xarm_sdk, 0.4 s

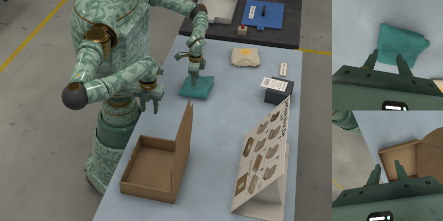R 295 -312 224, 1 0 -100, 100 4 1, 39. L 366 99 88, 0 1 -100, -7 100 1, 52. Base. Camera 796 -1519 1366, -25 71 -66, 95 33 -1
right.set_servo_cartesian([294.6, -312.4, 224.0, 179.7, 0.0, 92.1])
right.set_gripper_position(305)
left.set_servo_cartesian([366.0, 99.4, 88.1, 179.6, 0.2, -176.3])
left.set_gripper_position(399)
base.move(0.0, 0.0, 0.0)

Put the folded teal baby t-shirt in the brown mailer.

right.set_servo_cartesian([294.7, -312.6, 223.9, 179.7, -0.1, 92.1])
left.set_servo_cartesian([367.2, 76.4, 75.4, 173.2, 0.3, -176.2])
base.move(0.0, 0.2, 0.0)
